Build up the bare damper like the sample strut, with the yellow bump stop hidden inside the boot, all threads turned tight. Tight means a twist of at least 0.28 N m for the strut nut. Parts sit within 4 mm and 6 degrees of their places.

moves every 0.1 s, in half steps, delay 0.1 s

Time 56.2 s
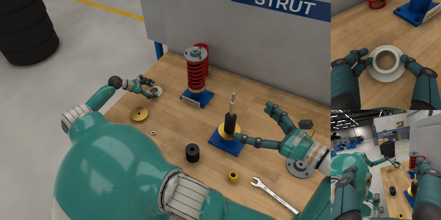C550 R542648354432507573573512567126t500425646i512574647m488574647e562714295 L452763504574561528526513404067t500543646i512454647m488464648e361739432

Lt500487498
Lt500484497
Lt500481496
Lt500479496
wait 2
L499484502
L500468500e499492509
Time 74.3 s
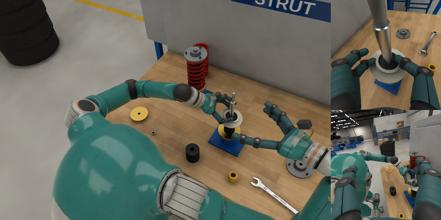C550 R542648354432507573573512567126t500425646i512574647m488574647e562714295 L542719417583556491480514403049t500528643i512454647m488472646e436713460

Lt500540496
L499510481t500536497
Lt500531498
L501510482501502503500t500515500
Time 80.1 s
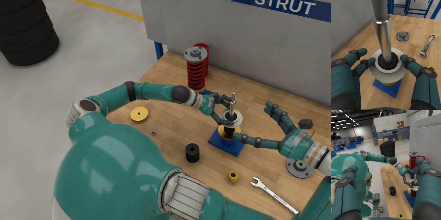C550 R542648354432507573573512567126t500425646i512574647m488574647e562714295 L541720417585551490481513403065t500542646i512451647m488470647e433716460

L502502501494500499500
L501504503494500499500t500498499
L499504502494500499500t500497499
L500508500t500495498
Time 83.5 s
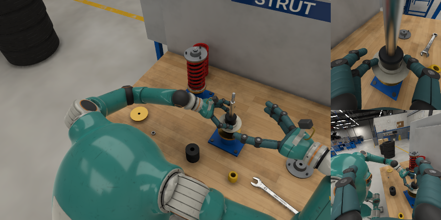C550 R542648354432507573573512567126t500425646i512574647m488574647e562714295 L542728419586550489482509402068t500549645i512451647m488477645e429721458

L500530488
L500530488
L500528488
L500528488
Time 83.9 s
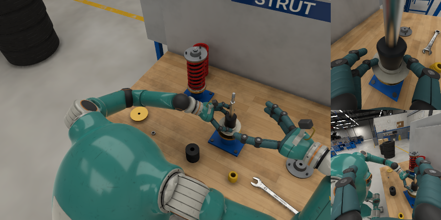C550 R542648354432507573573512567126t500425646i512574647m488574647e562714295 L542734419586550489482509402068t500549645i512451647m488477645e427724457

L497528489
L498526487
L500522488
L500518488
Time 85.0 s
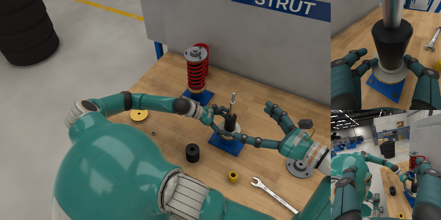C550 R542648354432507573573512567126t500425646i512574647m488574647e562714295 L542740419586550489482508402069t500549646i512451647m488476645e425727455

Lt500503499i500497500m500499499
Lt500505499i500496500m500499499
Lt500504500
Lt500501500i500499500m500501500
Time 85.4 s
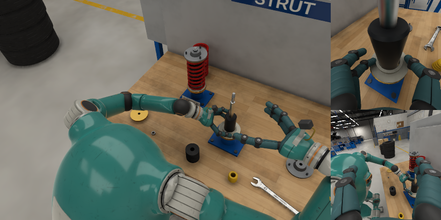C550 R542648354432507573573512567126t500425646i512574647m488574647e562714295 L541740417586550488482508402075t500552645i512449647m488471646e425728455

Lt500497500i500503500m500502500
Lt500497500i500505500
Li500505500m500503500
hold
Lm500504499
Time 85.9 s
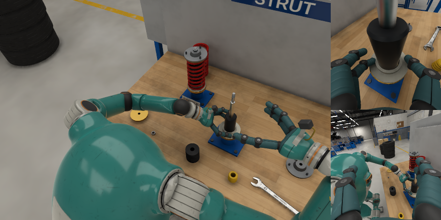C550 R542648354432507573573512567126t500425646i512574647m488574647e562714295 L541740417586550488482508402073t500551645i512452647m488470646e425728455

hold
Lm500504499
Lm500505499
hold
hold
hold
hold
Lm500506499
hold
hold
hold
hold
hold
Lm500506499
hold
hold
Lm500507499
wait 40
Lm500507498
hold
hold
L499500497
hold
hold
Lm500506499
hold
hold
hold
hold
hold
hold
hold
hold
hold
hold
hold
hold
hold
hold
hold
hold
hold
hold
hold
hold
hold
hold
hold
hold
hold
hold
L479490500
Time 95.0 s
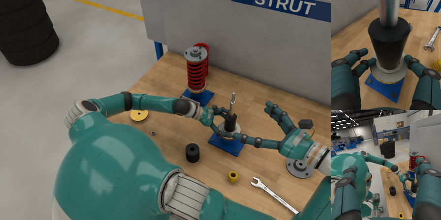C550 R542648354432507573573512567126t500425646i512574647m488574647e562714295 L541740418586550488482508402072t500551645i512453647m488472645e425728455

L460478502
L444466505
L436462507m500503499
L440466504t500499501m500487502
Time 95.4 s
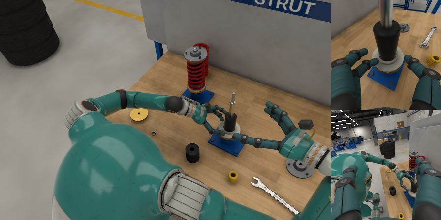C550 R542648354432507573573512567126t500425646i512574647m488574647e562714295 L532735418586550488482508402069t500551645i512453647m488477644e420726458

L451470497500504500500t500498500m500477502
L468480472499508502500m500478502
L483490446498512503500t500499500
L496502419499518506500
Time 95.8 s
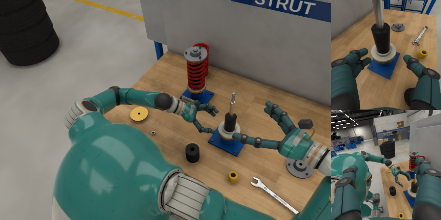C550 R542648354432507573573512567126t500425646i512574647m488574647e562714295 L523730415585550484478507403078t500549645i512453647m488456647e413724461

L504514405499522506500
L508528403498524508500
L508540407496524507500
L507550412497522505500
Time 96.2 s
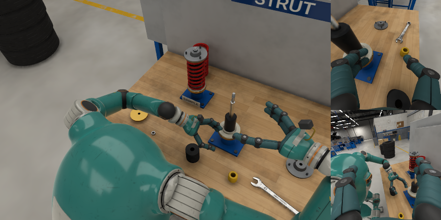C550 R542648354432507573573512567126t500425646i512574647m488574647e562714295 L523734395579554470462504408079t500549645i512453647m488453647e422726457

L508556419499522506500
L514556436499520506500
L521554456499518506500
L522544471500514504500
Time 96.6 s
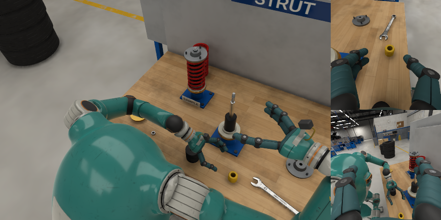C550 R542648354432507573573512567126t500425646i512574647m488574647e562714295 L525746378571557458448501414079t500549645i512453647m488453647e429730451

L519532483499510502500
L511516493
L504504498
hold
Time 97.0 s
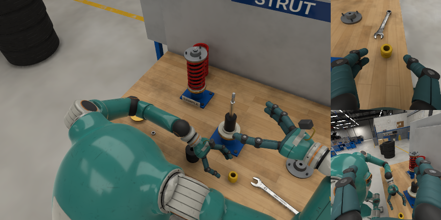C550 R542648354432507573573512567126t500425646i512574647m488574647e562714295 L529751375567558454443500418079t500549645i512453647m488453647e433730449

hold
L512516491t500495500i500504500m500504500
L527534481501500503500t500487500i500511500m500512500
L535544476i500511500
L534542478t500499500i500500499m500501500
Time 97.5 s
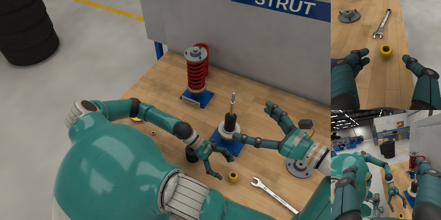C550 R542648354432507573573512567126t500425646i512574647m488574647e562714295 L531755373567558454443500418070t500544646i512457647m488457647e435732446

L527538481t500496499i500504499m500504499
L520528486t500497500i500504500m500503500
L511514493t500495500i500504500m500504500
Lt500489498i500509499m500509499
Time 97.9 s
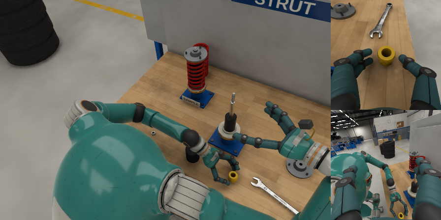C550 R542648354432507573573512567126t500425646i512574647m488574647e562714295 L537763369567559454443500418057t500537645i512463646m488464646e439734441

L500502500t500498500i500502500m500502500
Lt500502500m500499500
L500500500t500498501i500503501m500503501
Li500504500
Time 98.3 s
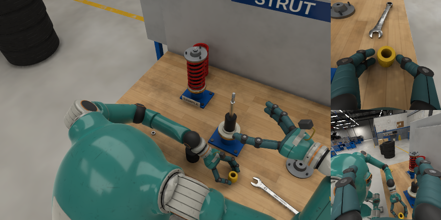C550 R542648354432507573573512567126t500425646i512574647m488574647e562714295 L538764368567559454443500418048t500532645i512468646m488468646e439734440

Li500505500m500505500
Lt500495500i500505500m500506500
Lt500495500i500505500m500506500
Lt500495500i500505500m500505500
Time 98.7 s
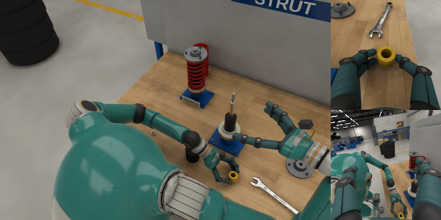C550 R542648354432507573573512567126t500425646i512574647m488574647e562714295 L538763368567559454443500418039t500528645i512472647m488472647e439734440

Lt500501500i500505500m500501500
Lt500497499i500502499m500503499
Lt500490497i500506498m500508498
Lt500483495i500509497m500512496
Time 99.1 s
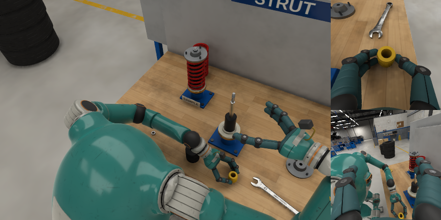C550 R542648354432507573573512567126t500425646i512574647m488574647e562714295 L538763368567559454443500418035t500527646i512476647m488475647e439734440

L500498500t500482494i500511497m500513496
L500482500i500512497m500514496
L500464500500498500500
L501450503
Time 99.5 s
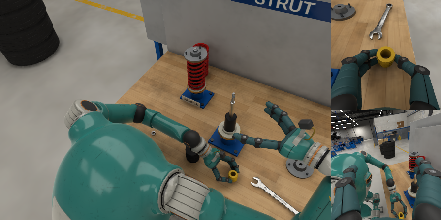C550 R542648354432507573573512567126t500425646i512574647m488574647e562714295 L538761368567559454443500418032t500524645i512476646m488476647e440734440

L500440504500496500500
L500424512500492500500
L502408517500492500500
L501400519500492500500
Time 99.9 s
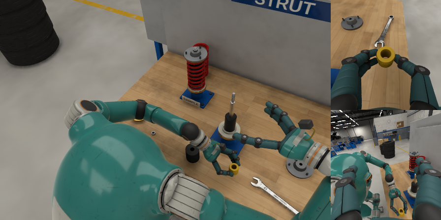C550 R542648354432507573573512567126t500425646i512574647m488574647e562714295 L538746370569559457447500415032t500525645i512476646m488476647e442730443

L500398521500490500500
L500398523498490499500
L503398527498490499500
L503398530500490500500
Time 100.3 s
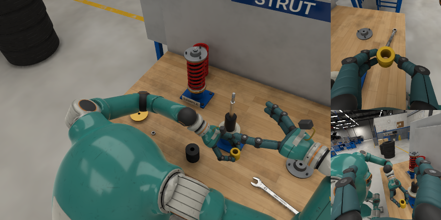C550 R542648354432507573573512567126t500425646i512574647m488574647e562714295 L538724375572558461453499412032t500525645i512476646m488476647e448721447

L501400533501490498500
L500402535501490498500
L501402538500490500500
L502404540500490500500e517440515
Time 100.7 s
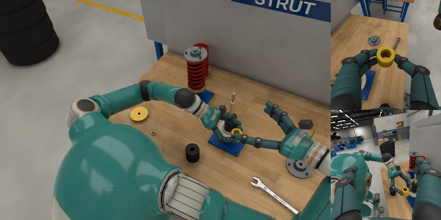C550 R542648354432507573573512567126t500425646i512574647m488574647e562714295 L538703383575558467460500409032t500525645i512476646m488476647e453708451

L503406546500490500500e513442514
L502410552500490500500
L503418559500490500500
L503440567500490500500
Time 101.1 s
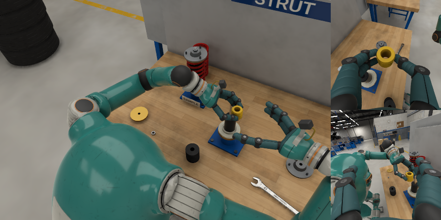C550 R542648354432507573573512567126t500425646i512574647m488574647e562714295 L539683394577558473467500406032t500524645i512476646m488476647e456695455

L504464569498492499500
L504486572498492499500
L504498572500492500500
L504504558501494498500
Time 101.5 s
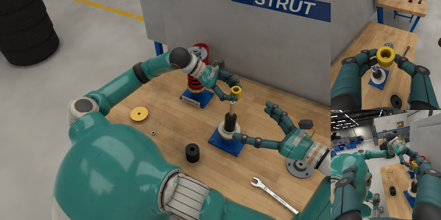C550 R542648354432507573573512567126t500425646i512574647m488574647e562714295 L540676409578558477473500404032t500524645i512476646m488476647e452689460

L502504540501496498500
L501504522
L500502507
hold
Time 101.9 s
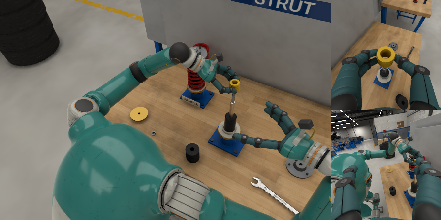C550 R542648354432507573573512567126t500425646i512574647m488574647e562714295 L541677417579558479475500403032t500524645i512476646m488476647e448690462

hold
L503510499502500504500
L503520499503500506500
L503534499501500505500e501518494
L500546500501500503500
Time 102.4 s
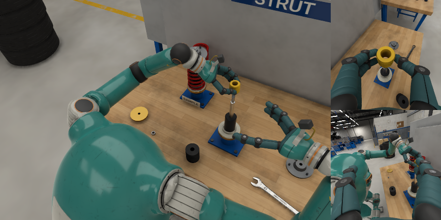C550 R542648354432507573573512567126t500425646i512574647m488574647e562714295 L541679417578560480475501403032t500524645i512476646m488476647e448690462

L500554500
L500554500
L500554500
L500554500
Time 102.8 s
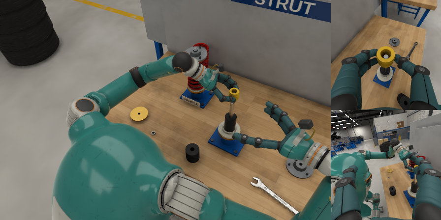C550 R542648354432507573573512567126t500425646i512574647m488574647e562714295 L541690416577561480475501403032t500524645i512476646m488476647e446698461

L500554500
L500554500
L500554500
L500554500
